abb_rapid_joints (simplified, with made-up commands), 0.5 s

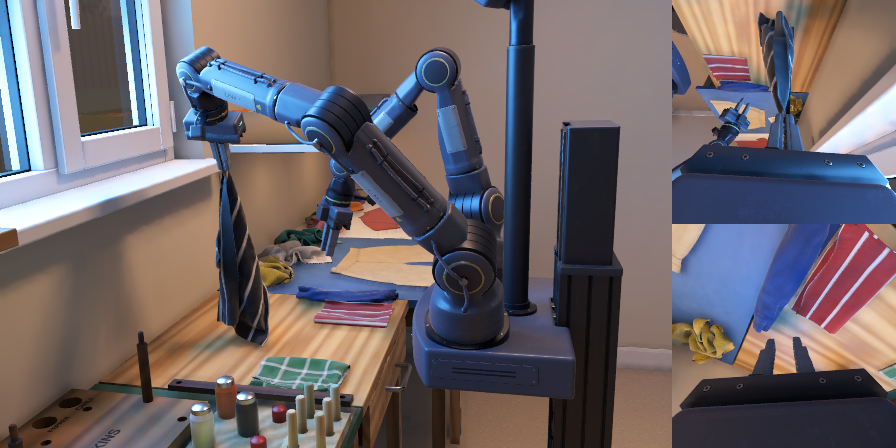R joints -58 29 -63 119 10 32 -44, 429 -199 912, 26 0 -97, -55 82 -15, 25. L joints 1 37 34 48 -12 90 -66, 567 81 1170, 9 -51 -85, 100 3 9, 2. Torso joints 466. Base. Camera -9 1355 1353, 25 -94 -23, -97 -25 -4
T_ROB_R: MoveAbsJ [-58.3,28.5,-63.0,119.4,10.2,31.6,-43.6], v10, fine, tool0;
T_ROB_R: g_MoveTo 24.8;
T_ROB_L: MoveAbsJ [0.8,37.0,34.2,47.9,-12.2,90.2,-66.0], v10, fine, tool0;
T_ROB_L: g_MoveTo 2.4;
Set_torso [465.8];
Set_base [0.0,0.0,0.0];

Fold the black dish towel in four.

T_ROB_L: MoveAbsJ [0.8,37.2,34.2,47.6,-12.2,90.4,-66.2], v10, fine, tool0;
T_ROB_L: g_MoveTo 5.4;
Set_base [-0.2,0.0,0.0];
